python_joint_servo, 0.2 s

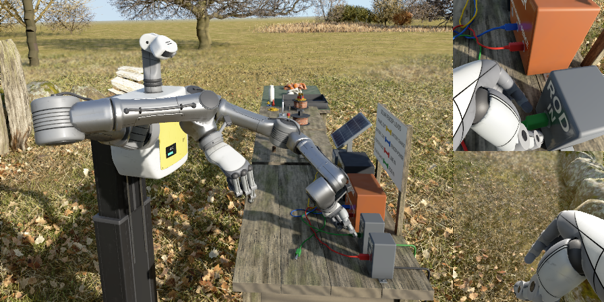R joints 76 103 -62 130 -106 71 -89, 495 -351 373, 14 21 -97, 83 -55 0, 17, tips 15 28 134, 16 74 136, 7 47 80, -11 43 71. L joints 70 25 -77 62 -138 89 -2, 747 134 66, 62 -5 -78, 25 -93 26, 17, tips 15 -27 134, 16 -74 136, 7 -47 80, -11 -43 71. Torso joints 788. Base. Camera 812 -1343 812, -33 90 -29, 94 34 -2
right.servo_j([1.323, 1.798, -1.090, 2.270, -1.853, 1.236, -1.554])
right.gripper.move(0.017)
right.move_thumb(0.015, 0.028, 0.134)
right.move_index(0.016, 0.074, 0.136)
right.move_middle(0.007, 0.047, 0.080)
right.move_ring(-0.011, 0.043, 0.071)
left.servo_j([1.215, 0.429, -1.349, 1.076, -2.415, 1.551, -0.036])
left.gripper.move(0.017)
left.move_thumb(0.015, -0.027, 0.134)
left.move_index(0.016, -0.074, 0.136)
left.move_middle(0.007, -0.047, 0.080)
left.move_ring(-0.011, -0.043, 0.071)
torso.move(0.788)
base.move(0.000, 0.000, 0.000)

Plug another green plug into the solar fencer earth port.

right.servo_j([1.323, 1.798, -1.090, 2.271, -1.853, 1.236, -1.553])
right.gripper.move(0.016)
right.move_thumb(0.015, 0.027, 0.134)
right.move_middle(0.007, 0.047, 0.079)
left.servo_j([1.228, 0.477, -1.353, 1.187, -2.395, 1.602, -0.005])
left.move_thumb(0.015, -0.027, 0.135)
left.move_index(0.016, -0.074, 0.135)
left.move_ring(-0.011, -0.043, 0.072)
